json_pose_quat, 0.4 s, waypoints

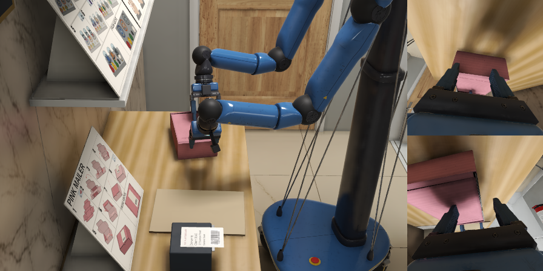R 519 -28 83, 0 50 -87, -100 -2 -1, 80. L 556 129 72, 1 -51 -86, 100 1 1, 70. Base. Camera 794 1629 1061, -13 -83 -53, -99 15 1
{"right": {"position": [0.519, -0.028, 0.083], "rotation": [0.184, -0.690, 0.677, 0.180], "gripper": 0.080}, "left": {"position": [0.556, 0.129, 0.072], "rotation": [0.193, 0.680, 0.683, -0.185], "gripper": 0.070}, "base": [0.000, 0.000, 0.000]}

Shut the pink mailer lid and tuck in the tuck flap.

{"right": {"position": [0.519, -0.028, 0.077], "rotation": [0.181, -0.689, 0.677, 0.183]}, "left": {"position": [0.548, 0.140, 0.092], "rotation": [0.183, 0.678, 0.688, -0.183]}}
